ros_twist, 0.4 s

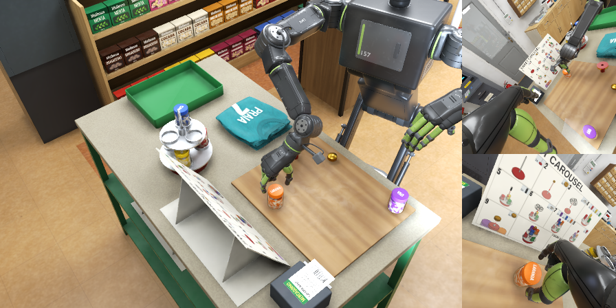R 610 -70 920, 1 1 -100, 85 -53 0, 42, tips 15 8 124, 15 86 125, 6 44 74, -10 40 66, -21 39 60. L 466 271 1202, -1 0 -100, -77 64 1, 96, tips 15 12 123, 21 -106 124, 4 -106 125, -13 -107 122, -28 -104 102. Base. Camera 1328 368 1955, -53 -44 -73, -60 80 -6

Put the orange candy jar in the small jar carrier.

right_twist: {linear: {x: 0.001, y: -0.001, z: -0.037}, angular: {x: 0.00, y: 0.00, z: 0.00}}
right_gripper: {position: 0.030}
right_thumb: {thumb_x: 0.000, thumb_y: 0.010, thumb_z: 0.000}
right_index: {index_x: 0.000, index_y: -0.017, index_z: 0.000}
right_middle: {middle_x: 0.000, middle_y: 0.000, middle_z: 0.000}
right_ring: {ring_x: 0.000, ring_y: 0.000, ring_z: 0.000}
right_little: {little_x: 0.000, little_y: 0.000, little_z: 0.000}
left_twist: {linear: {x: 0.000, y: 0.002, z: 0.000}, angular: {x: 0.00, y: 0.00, z: 0.00}}
left_gripper: {position: 0.096}
left_thumb: {thumb_x: 0.000, thumb_y: 0.000, thumb_z: 0.000}
left_index: {index_x: 0.000, index_y: 0.000, index_z: 0.000}
left_middle: {middle_x: 0.000, middle_y: 0.000, middle_z: 0.000}
left_ring: {ring_x: 0.000, ring_y: 0.000, ring_z: 0.000}
left_little: {little_x: 0.000, little_y: 0.000, little_z: 0.000}
cmd_vel: {linear: {x: 0.000, y: 0.000}, angular: {z: 0.000}}
